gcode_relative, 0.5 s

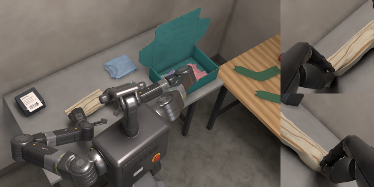R 420 -170 31, 43 9 -90, 88 18 44, 0, tips 14 40 124, 22 50 126, 5 48 125, -13 48 122, -28 50 110. L 425 3 31, 42 -10 -90, -87 22 -44, 0, tips 15 -39 124, 22 -50 126, 3 -48 126, -13 -48 122, -28 -50 109. Base. Camera -494 440 1560, 43 -42 -80, -66 -75 3

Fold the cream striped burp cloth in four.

T1 G91 G1 X-6.4 Y-0.3 Z-2.7 A-1.2 B5.6 C-0.1 S49.7
T1 M100 (thumb) -4.4 -56.1 18.0
T1 M100 (index) 2.2 46.6 8.2
T1 M100 (middle) -0.7 34.7 4.2
T1 M100 (ring) 0.2 24.6 -0.3
T1 M100 (little) 0.6 25.2 -1.2
T2 G91 G1 X-5.7 Y-0.4 Z-2.5 A1.2 B5.8 C0.0 S50.5
T2 M100 (thumb) -5.3 58.4 18.4
T2 M100 (index) 1.5 -45.9 8.3
T2 M100 (middle) -0.9 -36.7 4.0
T2 M100 (ring) 0.5 -26.4 0.2
T2 M100 (little) 0.7 -27.0 -0.5
